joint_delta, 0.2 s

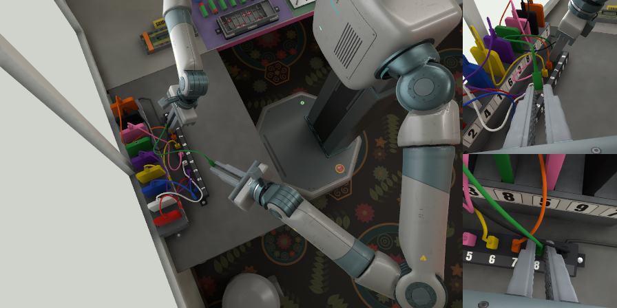R joints 60 31 -87 110 36 -83 82, 611 -111 61, 44 -1 -90, -1 -100 0, 13. L joints 55 62 -79 128 57 -28 9, 534 126 201, 41 -73 -55, -87 -49 0, 11. Torso joints 803. Base. Camera 609 388 1226, -12 -27 -96, -91 42 0

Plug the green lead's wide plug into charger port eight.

R499500499499499501500506 L500500500500499500500489 B500500500
